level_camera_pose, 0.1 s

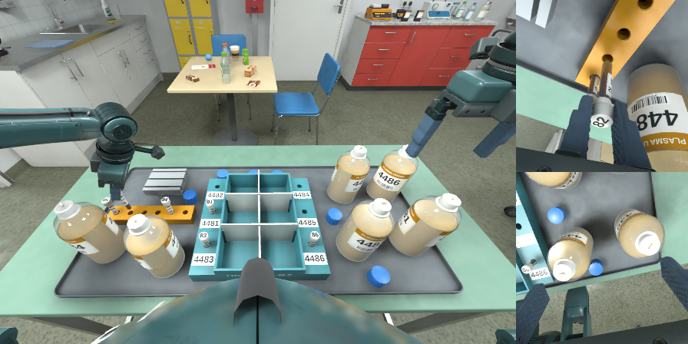R 328 216 272, 0 100 0, 100 0 0, 110. L -366 405 333, -39 92 -11, 27 0 -96, 19. Base. Head 0 45. Camera 530, 0 71 71, 100 0 0
R582554318500600500600500500110 L409601333461592489527500404019 B500500500 E500500

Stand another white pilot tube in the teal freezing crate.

L419596337461591489527500404015
